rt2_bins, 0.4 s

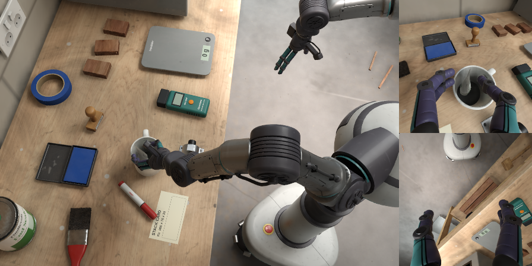R 325 10 1079, 0 0 -100, 0 100 0, 83, tips 0 -50 96, 8 49 97, -8 49 97. L 366 456 1012, 77 25 -59, 32 -95 2, 30, tips 0 22 96, 8 -20 97, -8 -20 97. Camera 19 583 1848, 33 -29 -90, -60 -80 4

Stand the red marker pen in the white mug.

0 128 128 128 128 128 128 0 128 128 128 128 128 128 128 128 128 118 133 129 99 125 180 156 128 128 128 128 128 128 128 128 128
